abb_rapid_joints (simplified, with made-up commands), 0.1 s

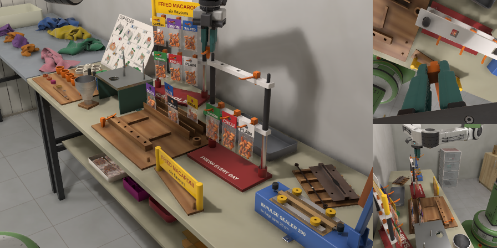R joints -38 84 85 105 -87 -97 68, 741 -116 411, -3 0 -100, 71 -71 -2, 16. Torso joints 593. Base. Camera 41 -1386 882, 39 80 -46, 90 -44 -2
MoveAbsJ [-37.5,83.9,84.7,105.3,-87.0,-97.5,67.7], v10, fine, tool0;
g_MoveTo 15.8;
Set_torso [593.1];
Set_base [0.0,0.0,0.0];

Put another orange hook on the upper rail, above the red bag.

MoveAbsJ [-29.5,84.7,85.0,96.1,-85.7,-96.1,86.5], v400, fine, tool0;
g_MoveTo 0.0;
Set_torso [595.4];
Set_base [0.0,0.1,0.0];
